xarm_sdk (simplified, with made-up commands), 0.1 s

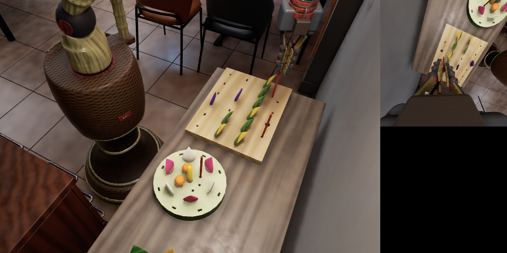R 651 333 1124, 1 1 -100, -71 -71 -1, 6. Base. Camera 935 -266 1640, -46 39 -80, 66 75 -1
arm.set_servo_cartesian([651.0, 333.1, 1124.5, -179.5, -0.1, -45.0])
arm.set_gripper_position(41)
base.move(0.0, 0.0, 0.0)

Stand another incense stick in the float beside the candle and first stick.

arm.set_servo_cartesian([655.1, 278.3, 1150.6, -180.1, -0.1, -51.5])
arm.set_gripper_position(49)
base.move(0.1, 0.1, 0.0)
